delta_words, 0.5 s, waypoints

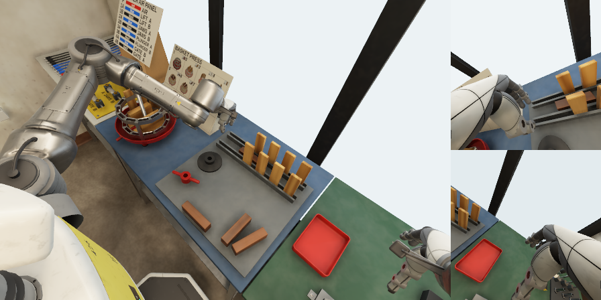R 378 477 111, 0 100 0, 71 0 70, 104, tips 9 -10 133, 25 112 135, 7 113 135, -11 113 131. L 23 586 610, -1 100 0, -45 -1 -90, 35, tips 14 -25 134, 26 -76 136, 7 -76 135, -11 -43 72. Base. Camera 782, 3 77 64, 100 -3 0

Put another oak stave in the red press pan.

R right 0 tipaway 0 L right 98 down 17 near 52 cw 16 close 1t500500500i500500500m500500500r500500500
